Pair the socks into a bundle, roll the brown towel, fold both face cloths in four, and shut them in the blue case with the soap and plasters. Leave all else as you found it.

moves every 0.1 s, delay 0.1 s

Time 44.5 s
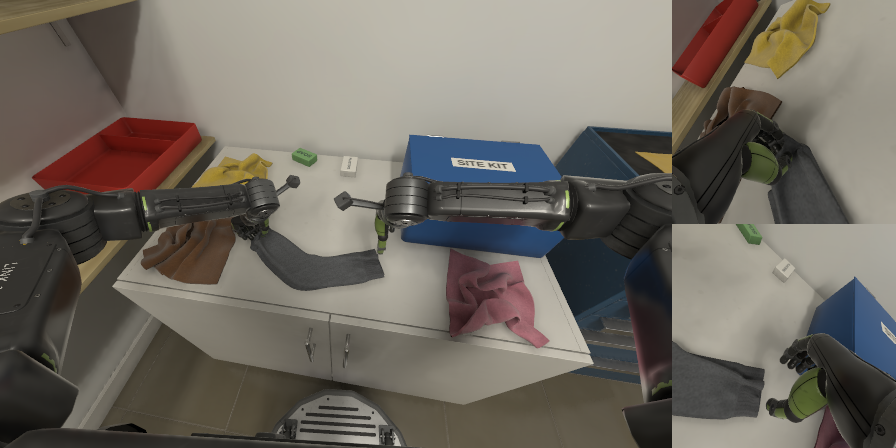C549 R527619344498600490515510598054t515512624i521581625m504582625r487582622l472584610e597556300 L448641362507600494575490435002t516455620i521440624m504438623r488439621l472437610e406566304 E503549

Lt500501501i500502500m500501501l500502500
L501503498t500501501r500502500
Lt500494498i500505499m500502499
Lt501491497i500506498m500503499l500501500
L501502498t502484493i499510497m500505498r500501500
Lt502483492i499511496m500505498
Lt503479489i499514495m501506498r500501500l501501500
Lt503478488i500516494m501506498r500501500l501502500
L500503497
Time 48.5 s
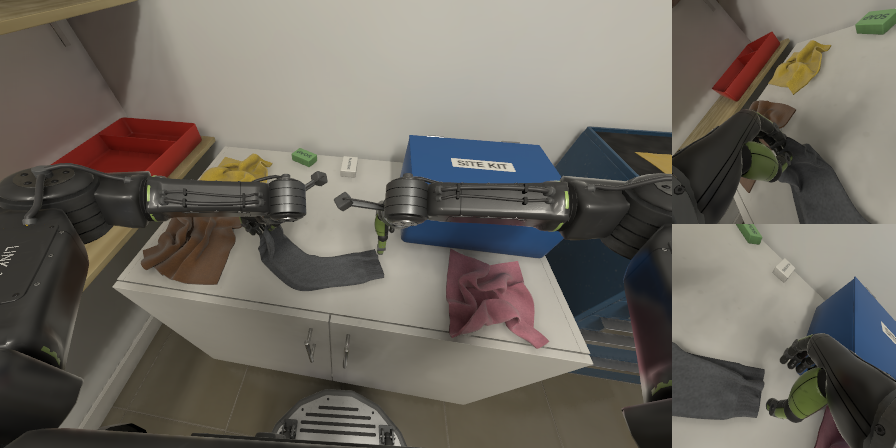C549 R527620343498599490515510598054t515512624i521581625m504582625r487582622l472584610e597556299 L459622352493600506574509433000t516454621i520440625m505443624r488446621l473444610e411559308 E503549

Li501520492r500501500
Lt503475487
hold
Lm500508496r500501500l500501500
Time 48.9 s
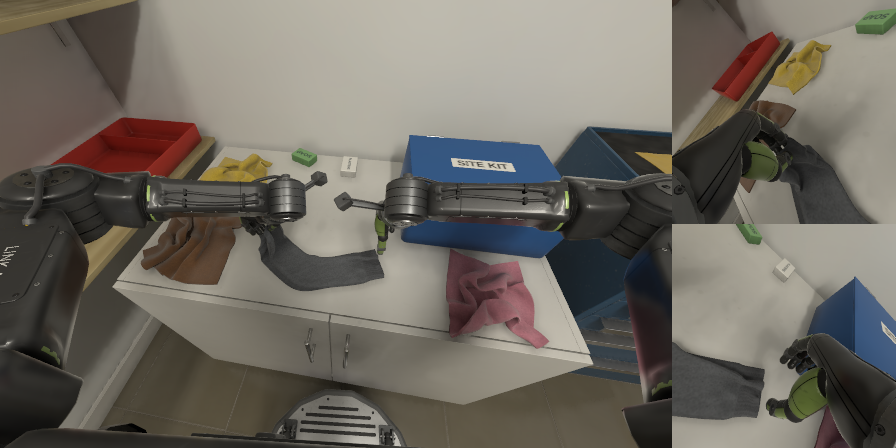C549 R527620343498599490515510598054t515512624i521581625m504582625r487582622l472584610e597556299 L459622352493600506574509433000t517454621i523440626m504443625r488447621l473445610e411559308 E503549

Li497520492
Lt503475486m501509496
hold
Lt503475486i498521491
hold
Ll500501500
R504497497502499499500 L503499497500501501500
R509495495503499499500 L505499494500502501500
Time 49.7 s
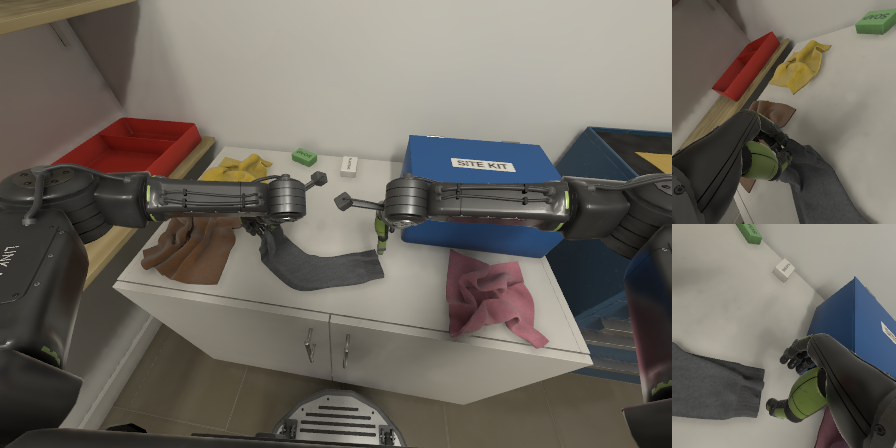C549 R528619343499600490514510598054t515512624i521581625m504582625r487582622l472584610e597556299 L459622352493600506574509433000t517453622i522440626m504444625r488448621l472446610e411559308 E503549

R514492493503498500500e514493491 L508500492501503500500
R517491491504498500500 L511501490501504500500
R518491490504497500500 L512502488500504501500
R519491490504497500500 L512502488500505501500r500501500
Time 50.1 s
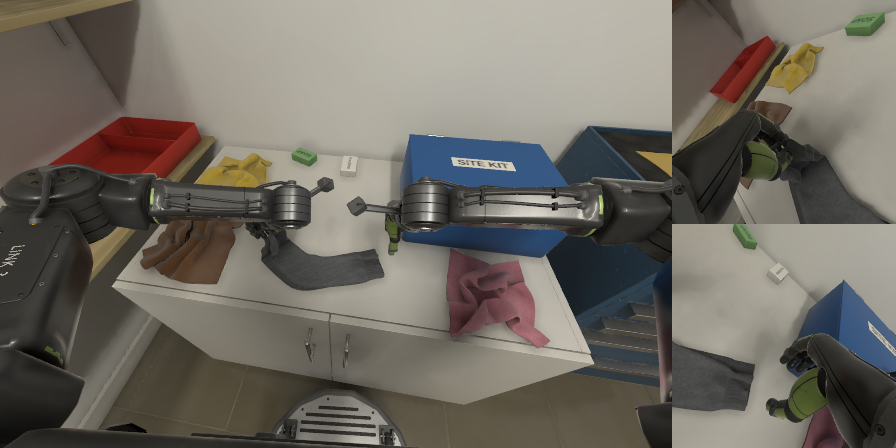C549 R534616341500600496512504599054t515512624i521581625m504582625r487582622l472584610e603553296 L463622349493599507570510430000t517453622i522440626m504444625r488448621l472446610e412559309 E503549

R519492490503496499500 L512504489501505501500e507501503
R518493490502496499500 L512505488501505501500e507502503
R517494491501496500500 L511506488501505500500e509502503
R516496491501496500500 L511507488501505500500e508506502
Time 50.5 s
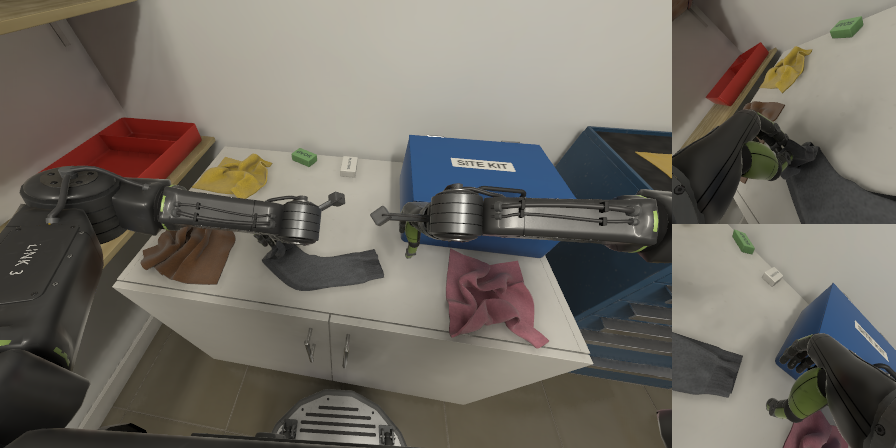C549 R542613337500600500506500600054t515512624i521581625m504582625r487582622l472584610e611552288 L468625344492599509565512425000t517453622i522440626m504444625r488448621l472447610e415560310 E503549

R516496491500496500500 L511510489501505501500e510507503
R515496492500495500500 L511514489501504501500
R513497493500495500500 L509515490501504500500
R510497494500496500500 L507514491501504500500
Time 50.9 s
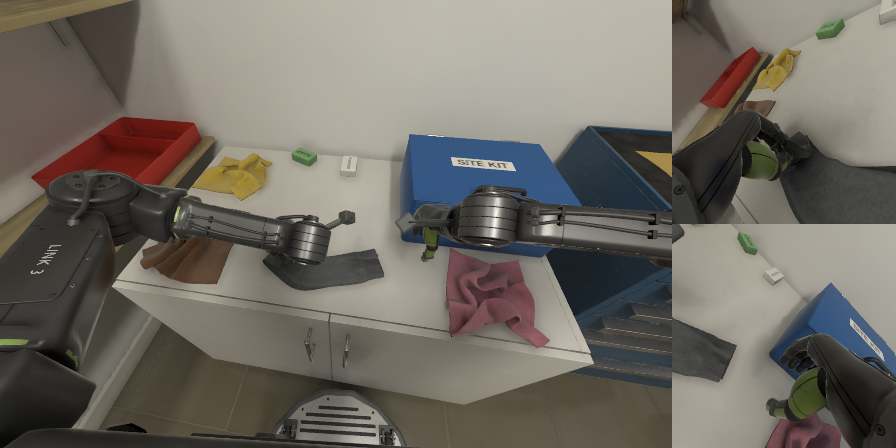C549 R549612334500600501499499600054t515512624i521581625m504582625r487582622l472584610e618551280 L472630340491599511559514421000t517453622i522440626m504444625r488449621l472447610e419563311 E503549

R507498495500497500500 L505512494501503500500
R504499497 L504509495501502500500
R502499498500499500500
L500500499500501500500
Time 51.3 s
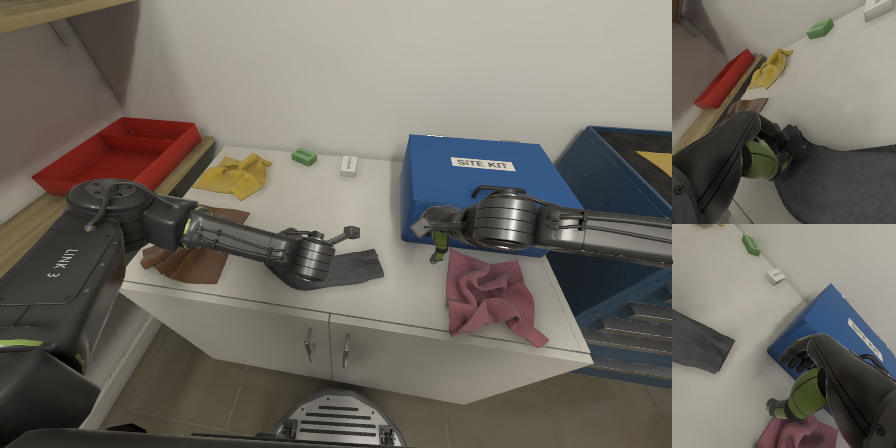C549 R552612332500600501495499600054t515512624i521581625m504582625r487582622l472584610e622551275 L475635338491599513556515419000t517453622i522440626m505444625r488449621l472447610e421567312 E503549

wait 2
L499499499
R499499499
R498499499 L499500499
L498500499
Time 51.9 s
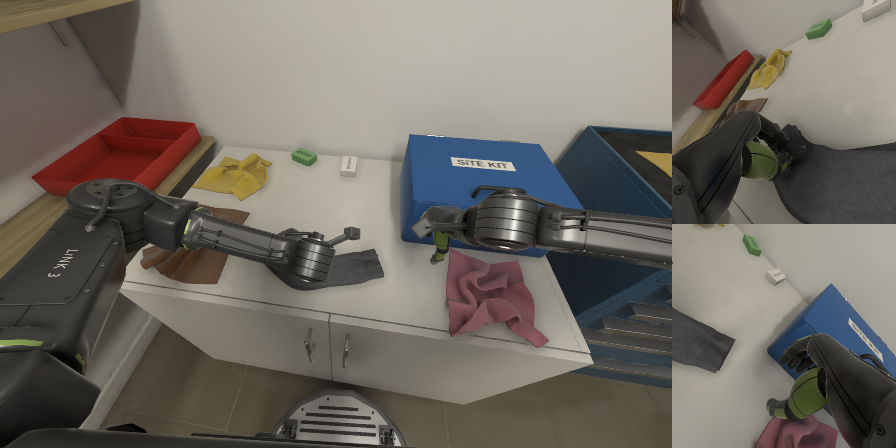C549 R552612332500600501495499600054t515512624i521581625m504582625r487582622l472584610e622551275 L475635338492599512555515418000t517453622i522440626m505444625r488449621l472447610e421567312 E503549

R498499499
hold
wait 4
L500499499t502478489i498519493m500507497r500498500l500498500
L501497498t500492496i498511496m500502499r500495500l500495500
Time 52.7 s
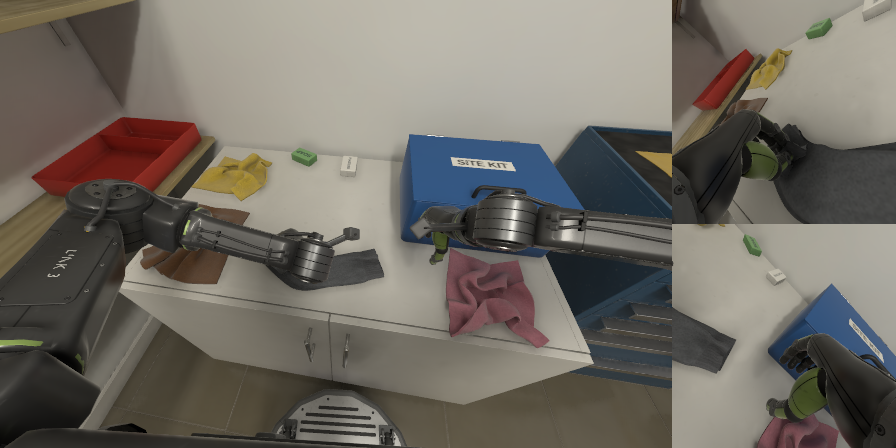C549 R551612332500600501495499600054t515512624i521581625m504582625r487582622l472584610e622551275 L474635338492599512556515418000t517453622i522440626m505444625r488449621l472447610e421567311 E503549

L501492498500499500500t498516502i499493499m500488500r500487500l499487500
L499488500499499500500t498514502i499498499m500495500r500491500l501494499
L497485502498498499500t499528503i500484500m500485501r500486500l500486500
L495484503497497497500t500512501i500495500m500496500r500494500l500493500
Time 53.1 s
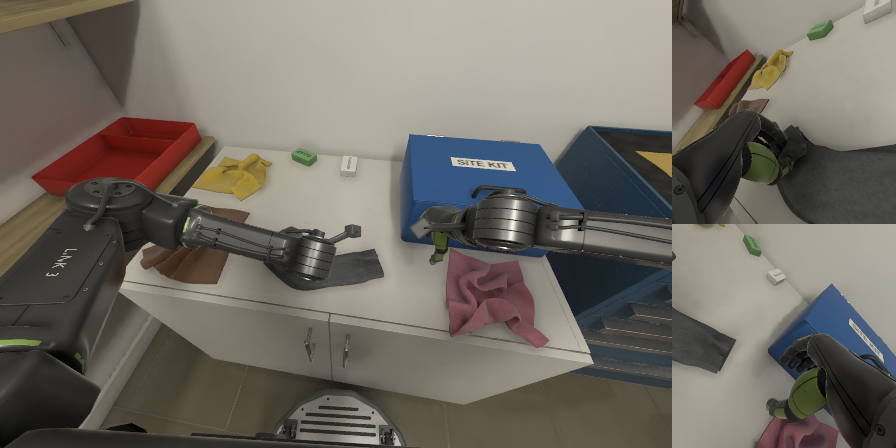C549 R551612332500600501495499600054t515512624i521581625m504582625r487582622l472584610e622551275 L475632338491599512556515419011t515464623i521438625m504437625r488438621l472437609e421566312 E503549

L494484504496496496500t500512500i500490500m500490500r500489500l500489500e490488498
L492484505495496496500t500502500i500498500m500497500r500495500l500495500
L492485506495496496500t500505500i500494500m500494500r500493500l500493500
L491488506494496496500t500504500i500496500m500495500r500495500l500494500
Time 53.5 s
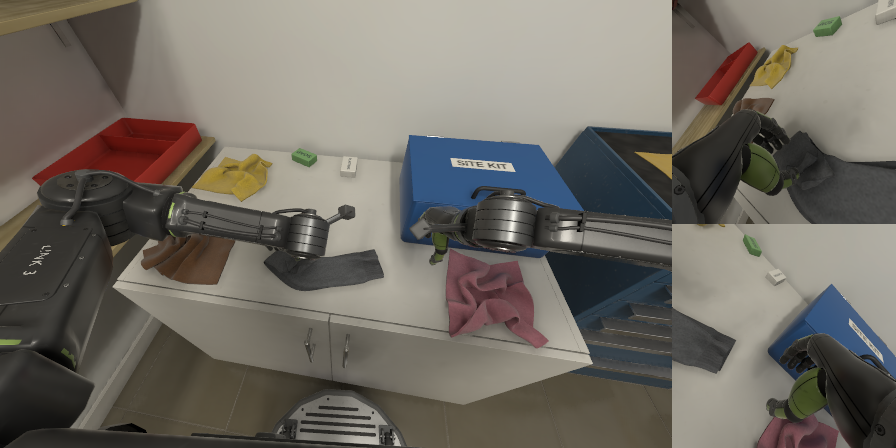C549 R551612332500600501495499600054t515512624i521581625m504582625r487582622l472584610e622551275 L473626340496600506561507421038t515480624i521427625m504427625r488427621l472426609e417562311 E503549

L490488506495495496500t500505500i500495500m500495500r500495500l500494500
L490489507495495496500t500505500i500496500m500495500r500496500l500495500
L489491507495496496500t500505500i500496500m500496500r500496500l500496500
L488492508495496496500t500505500i500495500m500495500r500495500l500496500
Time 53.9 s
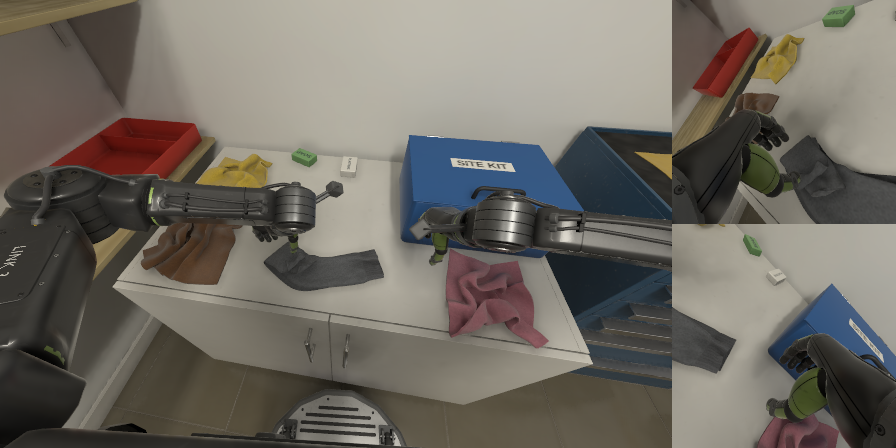C549 R551612332500600501495499600054t515512624i521581625m504582625r487582622l472584610e622551275 L469622342502600498566497425048t515485624i521422625m504421625r488421621l472418610e412559309 E503549

L488493508496496496500
L489494507497497496500t500503500i500497500m500497500r500497500l500498500
L491496505497497497500
L494497503498498498500
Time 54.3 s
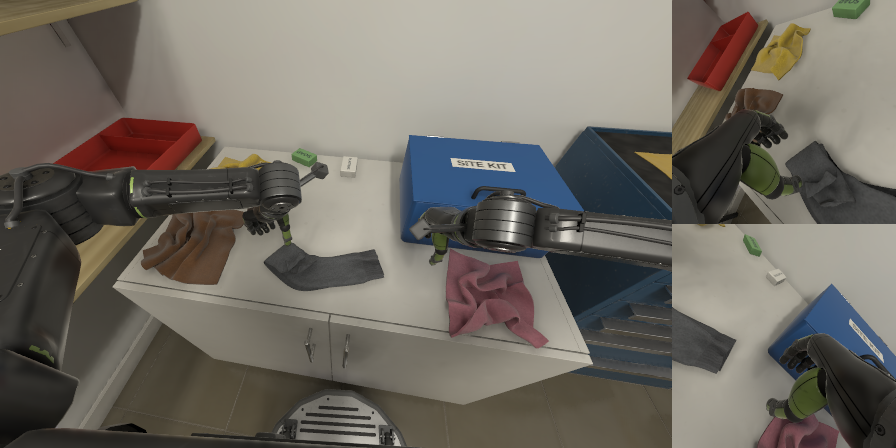C549 R551612332500600501495499600054t515512624i521581625m504582625r487582622l472584610e622551275 L465619346508599491570488430058t515490624i521417625m504416625r488416621l472414610e407558307 E503549

L497498501
hold
L500499499500500500500
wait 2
L499499499501503500500
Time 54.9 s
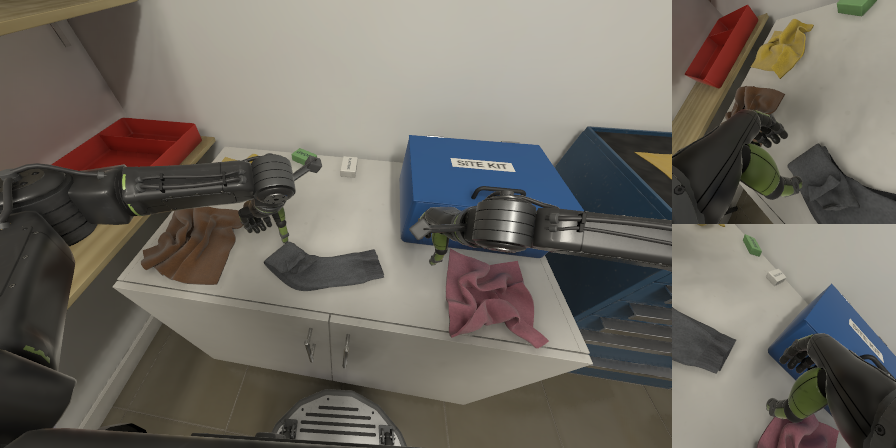C549 R551612332500600501495499600054t515512624i521581625m504582625r487582622l472584610e622551275 L463618347510599490571485431059t515490624i521416625m504416625r488415621l472414610e406558306 E503549

L499499499501507501500m500501500
L499500498501511501500
L499500498502514501500t500499500i500501500r500501500l501501500
L499500498503517501500e490495494
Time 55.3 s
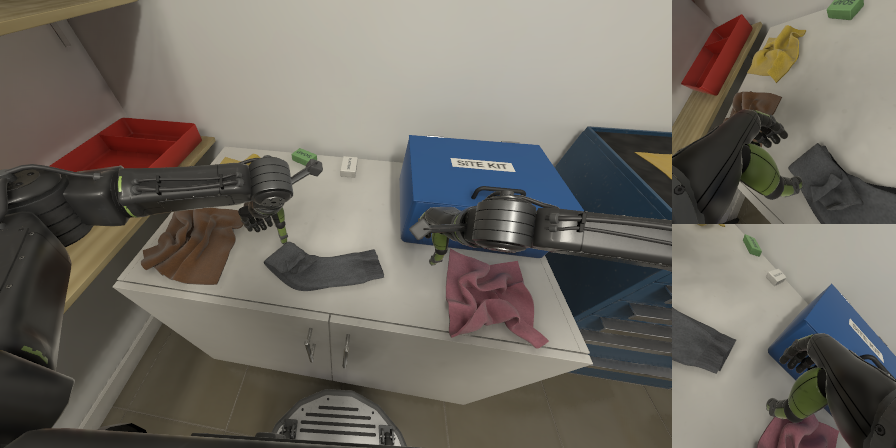C549 R551612332500600501495499600054t515512624i521581625m504582625r487582622l472584610e622551275 L463619347508599490564487424059t515491624i521416625m504416625r488415621l472414610e405558305 E503549

L500500498503518501500t500498500
L499500498503518501500t500499500m500501500r500501500
L499500498502518501500i500501500m500501500r500501500l500501500
L499500498502518501500t500499500m500501500
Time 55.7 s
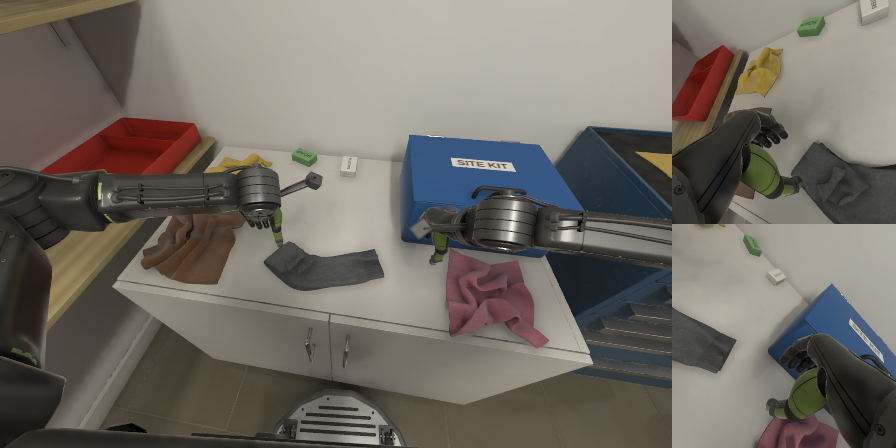C549 R551612332500600501495499600054t515512624i521581625m504582625r487582622l472584610e622551275 L463619346504600492543491410057t515489624i521417625m504417625r488416621l473415610e400556302 E503549

L499500498503518501500r500501500
L499501498503518500500t500494500i500503500m500501500
L499501498502518500500t500499500i500501500r500501500l500501500
L499500498502518500500t500496500i500503500m500502500r500501500
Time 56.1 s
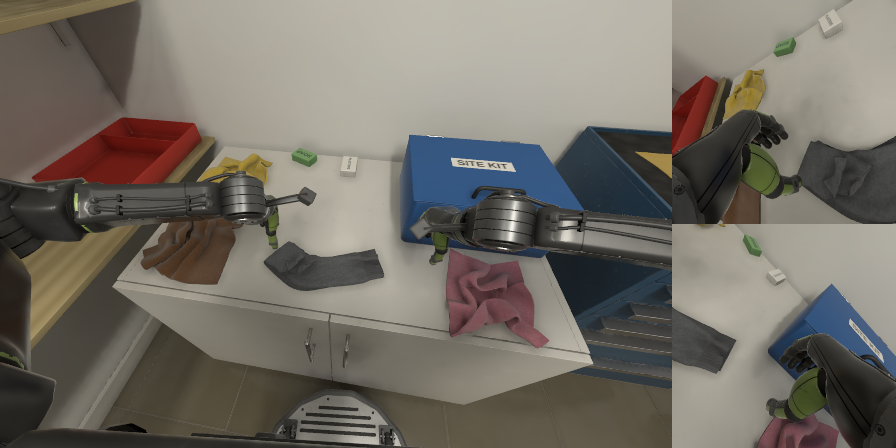C549 R551612332500600501495499600054t515512624i521581625m504582625r487582622l472584610e622551275 L463619346501600495516495401054t515488624i521418625m504418625r488417621l473416610e395556298 E503549

L499500498502518500500t500501500i499500500r500501500e489495490
L499501498502518500500r500501500
L499500498502518500500t500501500r500501500l500501500
L499500498502518500500
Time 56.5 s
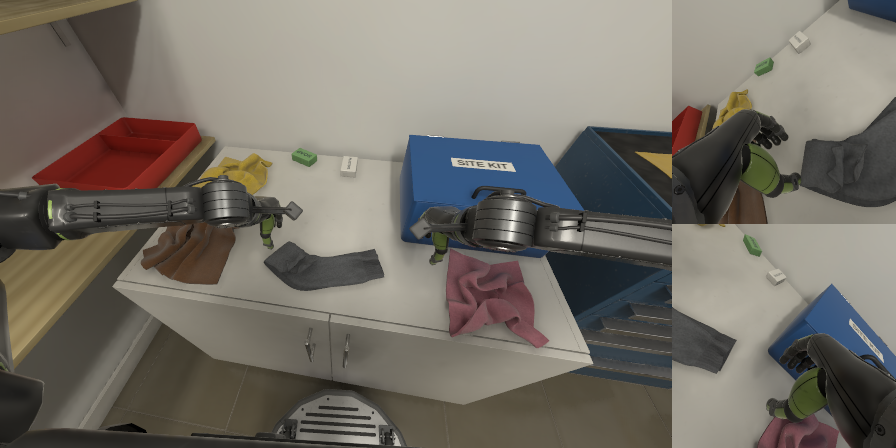C549 R551612332500600501495499600054t515512624i521581625m504582625r487582622l472584610e622551275 L462620346500600498489498401051t515486624i521420625m504419625r488418621l473417610e390555294 E503549

L499501498502517500500t500499500i501501500r500501500
L499501498502517499500m500501500r500501500
L499501498502518499500r500501500l500501500
L499501498502519499500t500495500i500502500m500502500r500501500
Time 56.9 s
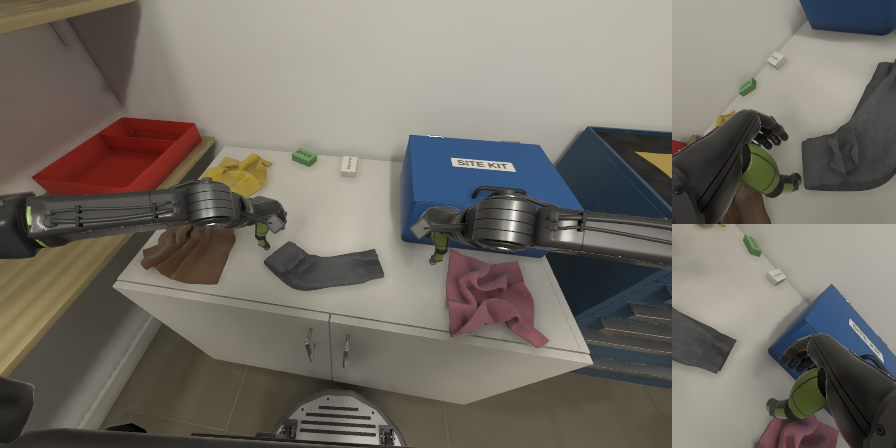C549 R551612332500600501495499600054t515512624i521581625m504582625r487582622l472584610e622551275 L462621345500600501463501407051t515486624i521420625m504420625r488419621l473418610e386555289 E503549

L499501499501519499500t500499500i500501500m500501500r500501500
L499501499501518499500t500495500i500503500m500502500r500501500
L499501498501518499500t500501500i500501500m500501500r500501500l500501500e497494497
L499500498501518499500r500501500
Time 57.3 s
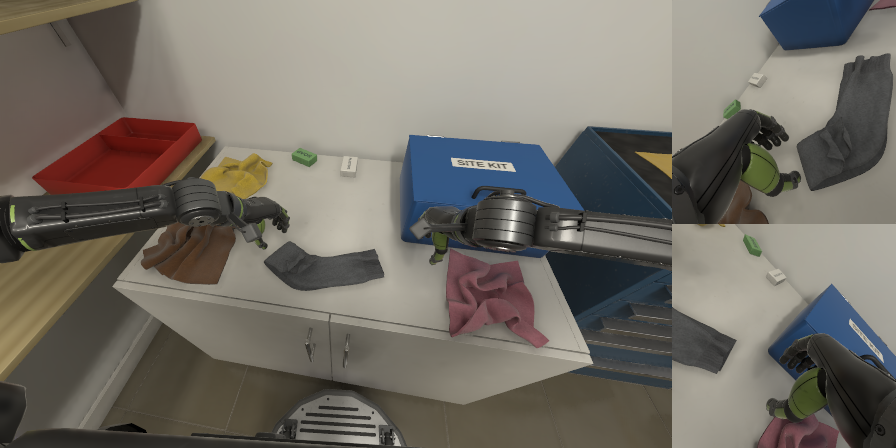C549 R551612332500600501495499600054t515512624i521581625m504582625r487582622l472584610e622551275 L462622345502600503439503421046t515483624i521422625m504421625r488420622l473419610e383554286 E503549

L499500499501518498500t500502500r500501500
L499501498501519498500r500501500
L499501498501519499500t500499500i500501500r500501500l500501500
L499502499501518499500t500499500m500501500
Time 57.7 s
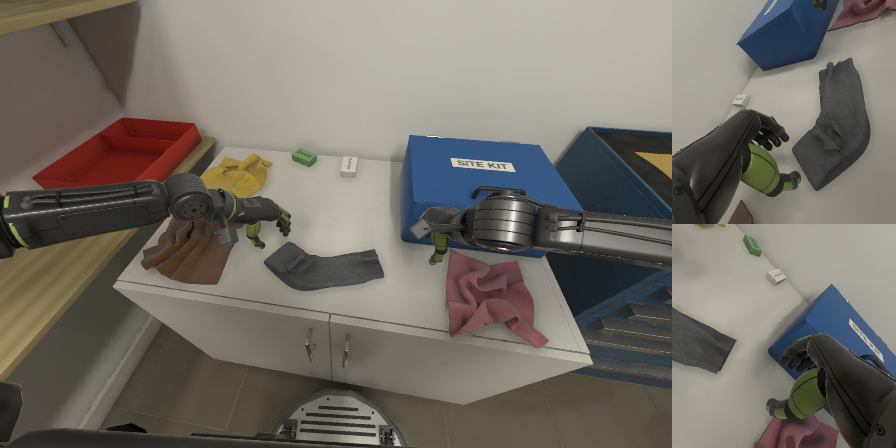C549 R551612332500600501495499600054t515512624i521581625m504582625r487582622l472584610e622551275 L462622345506600503420506440046t515484624i521423625m504422625r488421622l473420610e383553285 E503549

L500502499501518498500r500501500
L500502498501519498500
L500501498501519498500t500499500r500501500
L500501499501519498500m500501500
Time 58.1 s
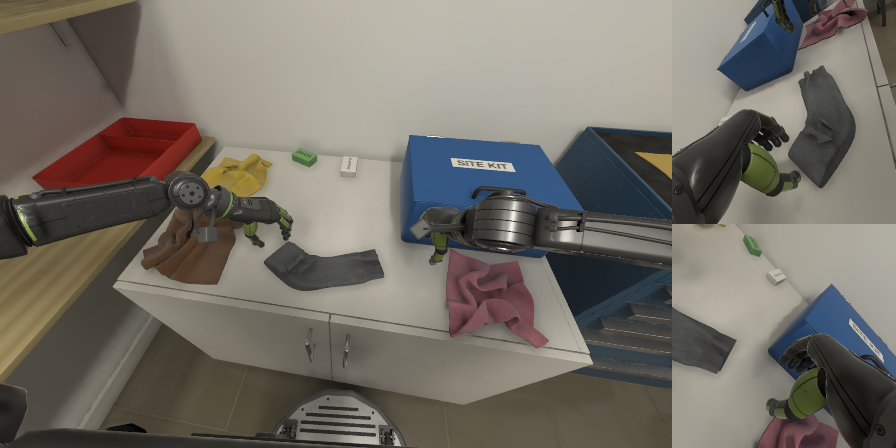C549 R551612332500600501495499600054t515512624i521581625m504582625r487582622l472584610e622551275 L461623345509600503407509464045t515483624i521423625m504423625r488422622l473420610e383556286 E503549

L499502499500519498500l500501500e508507509
L499502499500518498500
L499501499500518498500t500499500r500501500
L499502499500518497500t500499500i500501500
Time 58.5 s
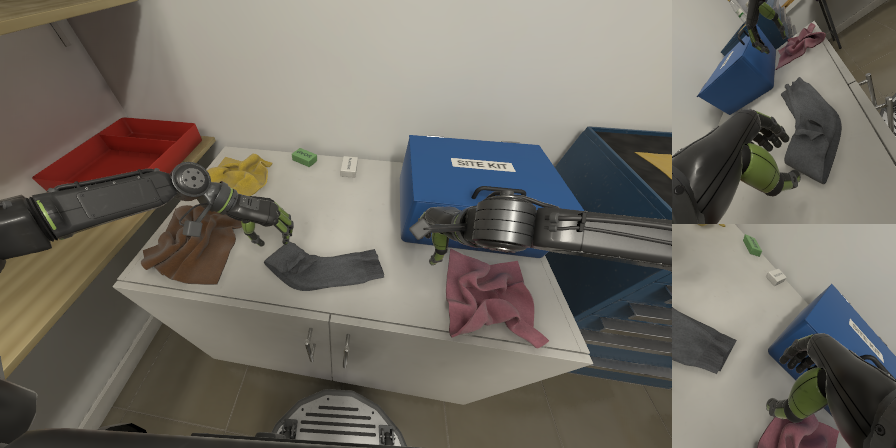C549 R551612332500600501495499600054t515512624i521581625m504582625r487582622l472584610e622551275 L461624345512599501401512491044t515482624i521423625m504424625r488423622l473421610e386560289 E503549

L500503499500518497500
L500503499500518498500
L500503500499519498500
L499504500499519498500
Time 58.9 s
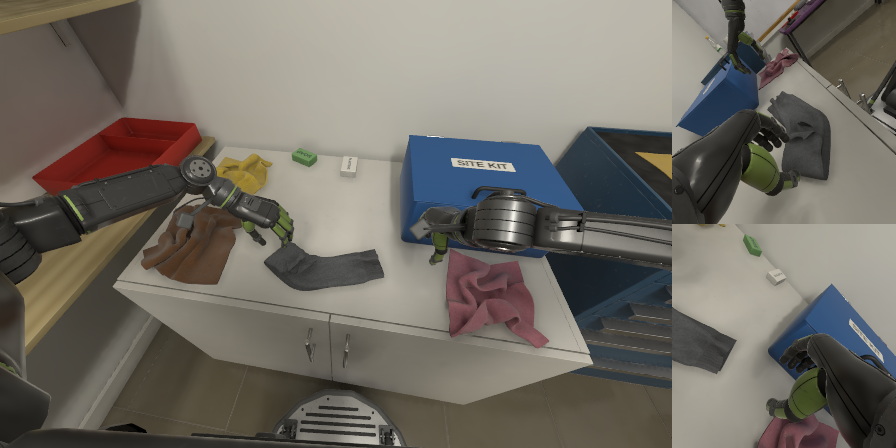C549 R551612332500600501495499600054t515512624i521581625m504582625r487582622l472584610e622551275 L461626344516599497403516518043t515482624i521424625m504424625r488424622l473421610e391564294 E503549

L500504499499518498500
L500505499500518499500e520503515
L500507499500518500500e521502514
L501510498500516500500e522505515
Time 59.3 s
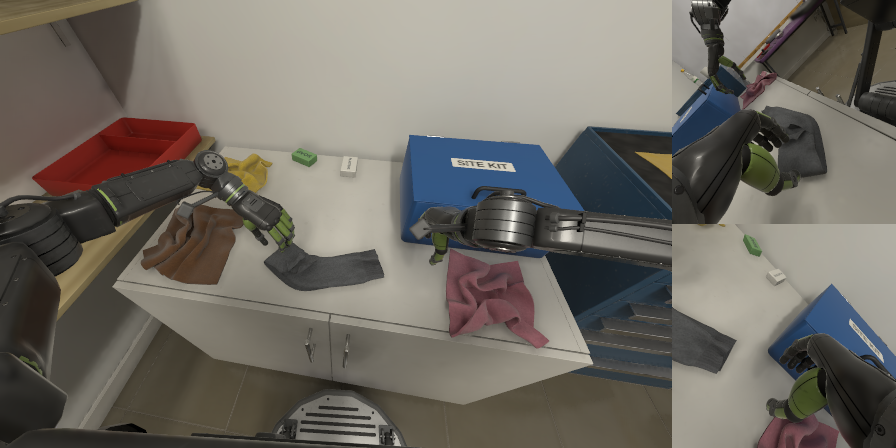C549 R551612332500600501495499600054t515512624i521581625m504582625r487582622l472584610e622551275 L461628344518598491412520544043t515482624i521424625m504424625r488424622l473421610e399567300 E503549

L502512498500514500500
L502512498500511500500
L502510497500507500500
L501505497500503501500
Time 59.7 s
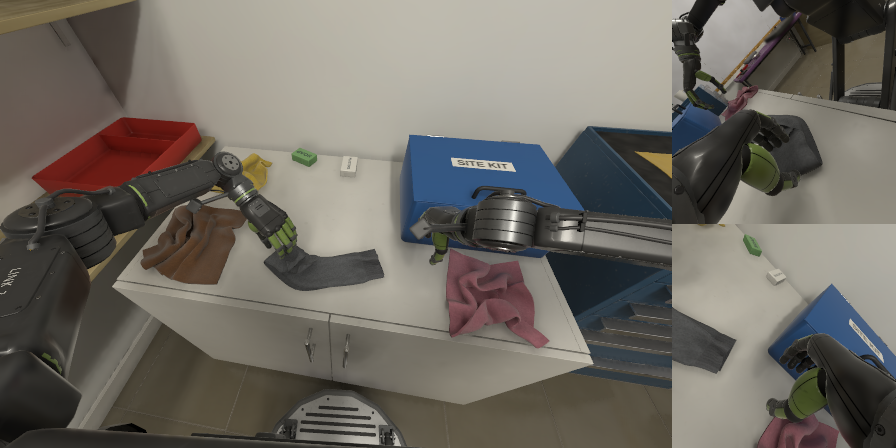C549 R551612332500600501495499600054t515512624i521581625m504582625r487582622l472584610e622551275 L461633344516598487424520561043t515482624i521424625m504424625r488424622l473421610e407569304 E503549

L500501498
hold
hold
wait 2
L501499500
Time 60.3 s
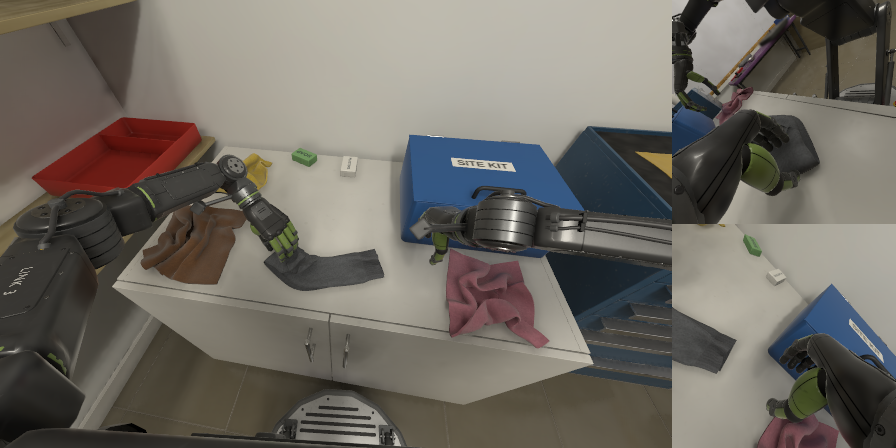C549 R551612332500600501495499600054t515512624i521581625m504582625r487582622l472584610e622551275 L462635343515598487425520563043t515482624i521424625m504424625r488424622l473421610e408570305 E503549

hold
hold
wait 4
L500501499
L500502499
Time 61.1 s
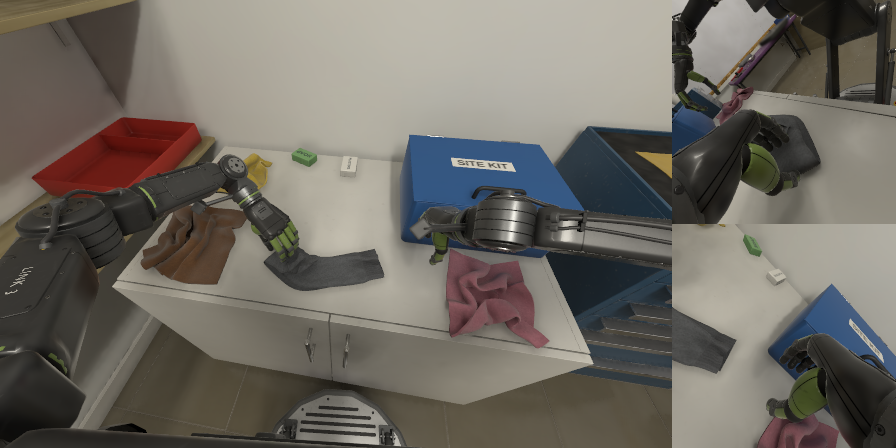C549 R551612332500600501495499600054t515512624i521581625m504582625r487582622l472584610e622551275 L462635344515598487425520563043t515482624i521424625m504424625r488424622l473421610e409570305 E503549

L500502498
L500501498
L500502499
L500502499
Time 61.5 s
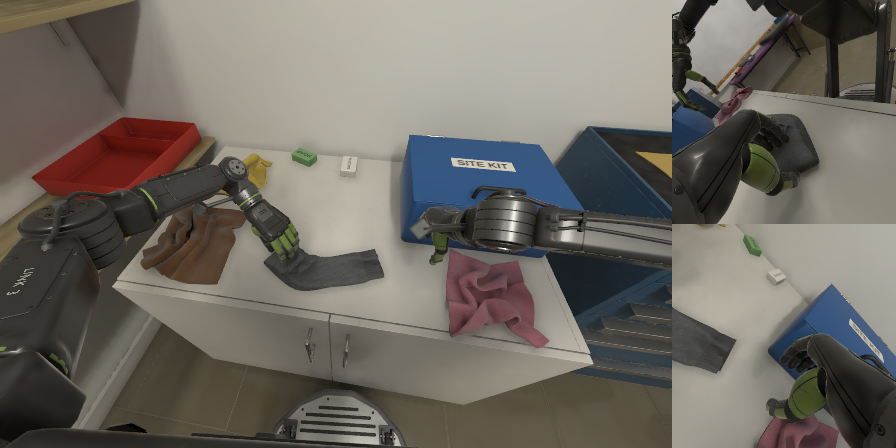C549 R551612332500600501495499600054t515512624i521581625m504582625r487582622l472584610e622551275 L462636343515598487425519563043t515482624i521424625m504424625r488424622l473421610e409571305 E503549

L501502498
L501502498
L500502499
L500502499
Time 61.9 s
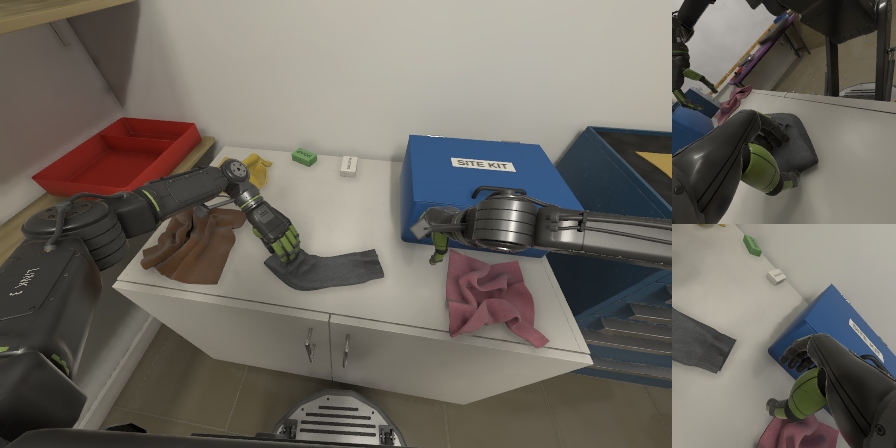C549 R551612332500600501495499600054t515512624i521581625m504582625r487582622l472584610e622551275 L462637343515598487425520563043t515482624i521424625m504424625r488424622l473421610e409571305 E503549

hold
L500501499t500497500i500502500m500501500r500506500l500506500
L500502499t501489498i500505499m500503499
L500502498t501483497i500509499m500505499
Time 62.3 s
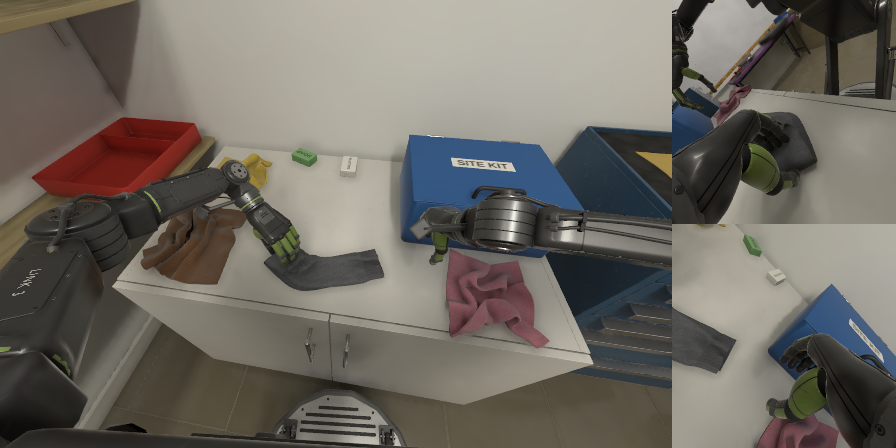C549 R551612332500600501495499600054t515512624i521581625m504582625r487582622l472584610e622551275 L463639343515598487425520563040t515480624i521425625m504424625r488427622l472425610e410572305 E503549

L501502498t501485497i500508499m500505499r500503500l500503500
L500502499t500494499r500503500l500504500
L500502499t500501501m500503500r500504500l500505500
Lt499504501r500504500l500504500
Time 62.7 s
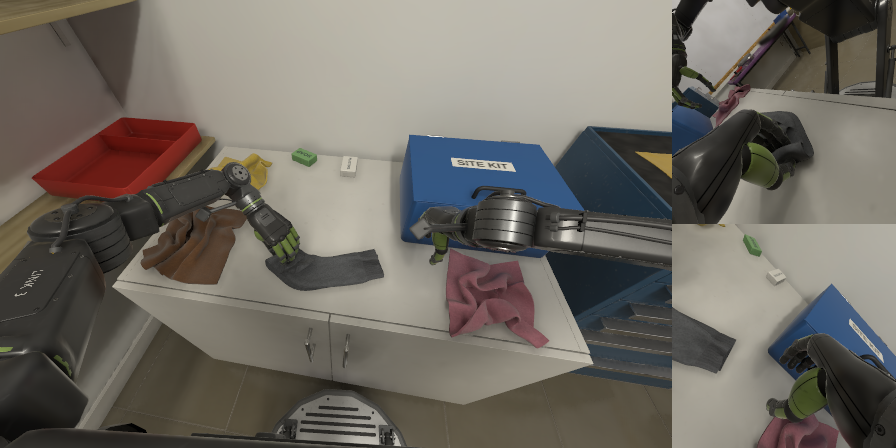C549 R551612332500600501495499600054t515512624i521581625m504582625r487582622l472584610e622551275 L463640343515598487425520563019t516465622i521434624m504429624r488431622l472430610e410573305 E503549

L500501499t499505502i500499501
Lm500501501r500503500l500502500
Lt500503501
L499502499m500502500r500502500l500502499
Lm500502500r500502500
Lr500501500
Lt500505500i500498500m500500501r500497500l500496500
L499502499500500500500t500507500i500496500m500498500r500493500l500492501
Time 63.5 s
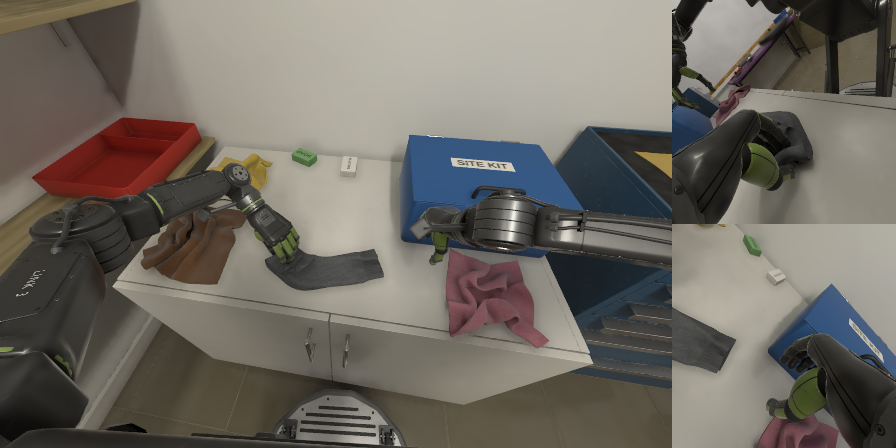C549 R551612332500600501495499600054t515512624i521581625m504582625r487582622l472584610e622551275 L463640343515598487425520563023t515470624i521434625m504431625r488437622l472435609e410573305 E503549

Lt500507501i500495501m500498500r500492500l500492500
Lt499507501i500495501m500498500
Lt499508502
Lt499505501i500501500m500501500r500501500l500501500
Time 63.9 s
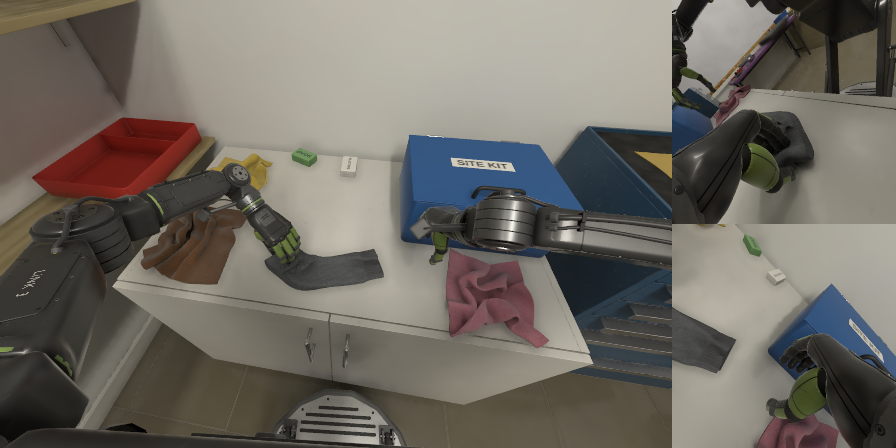C549 R551612332500600501495499600054t515512624i521581625m504582625r487582622l472584610e622551275 L463640343515598487425520563028t516473623i521429626m504429625r488429622l472427609e410573305 E503549

L499502499
Lt500499500i500503499m499500500r500506500l500506500
Lt500491499i500506499m500502500
L499501499t501483496i500509498m500504499
Lt501483495i500510498m500505499r500502500
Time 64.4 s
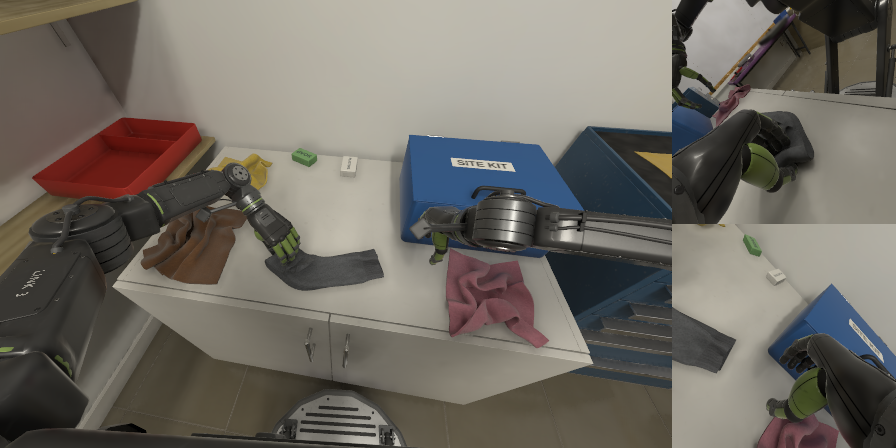C549 R551612332500600501495499600054t515512624i521581625m504582625r487582622l472584610e622551275 L463640343515598487425520563025t515471623i521432625m504430625r488433622l472431609e410573305 E503549

L499501499t502485495i499510498m500506499r500503500l500503500
L499502499t501493497r500504500
Lt500497500i500505499l500504500
Lt500501501i500503499m500502500r500503500
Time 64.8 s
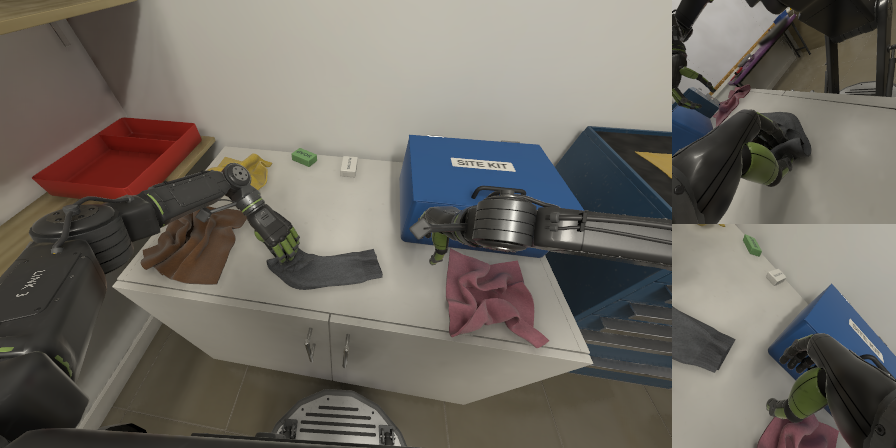C549 R551612332500600501495499600054t515512624i521581625m504582625r487582622l472584610e622551275 L463640343515598487425520563007t516458620i521438624m504435624r488437622l472435609e410573305 E503549

Li500503499l501502500
Lr500503500l501502500
L499502499t500494498i500506499m500503500
Lt501491497i500507498m500504500
Lt502483493i499512497m500506499r500501499
Lt502481491i499513495m500507498r500502499l500501500
Lt503478489i499516494m501508497
Lt503478489m501508498r500502500l500502500
Lt503477489i499517494m501508498
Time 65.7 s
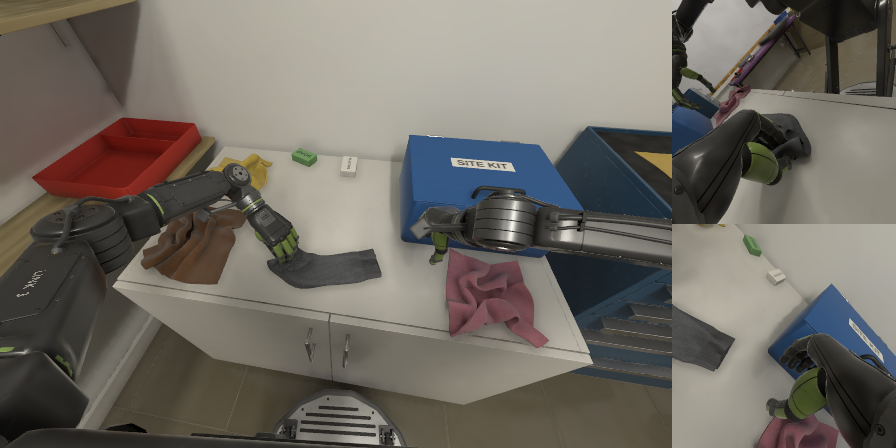C549 R551612332500600501495499600054t515512624i521581625m504582625r487582622l472584610e622551275 L463640343515598487425520563004t516457621i521439625m504438624r488441622l473439609e410573305 E503549

Lt503477488m500508498r500502500
L499502499i500518493m500509497r500503500l500501500
Lt503476487l500501500
hold
Li498518493l500501500
Lr500502499
hold
L499502499i499519493
Lm501509497
Lt503475487
hold
Lr500502500l500501500
L499499499501500502500m500509497
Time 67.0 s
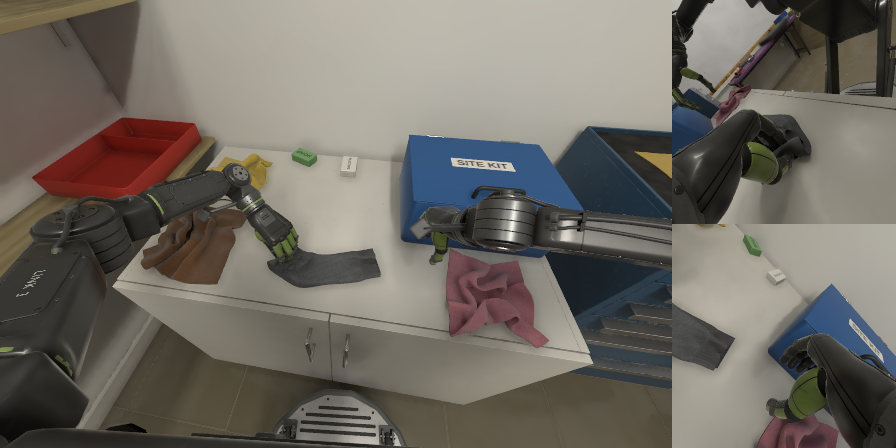C549 R551612332500600501495499600054t515512624i521581625m504582625r487582622l472584610e622551275 L463640343515598487425520564003t516458622i521439625m504439624r487443622l473442609e410573305 E503549

L501494498503499504500
L503488496505498506500i499519493
L505482494507496507500t503474487
L507480493508495509500i499520492
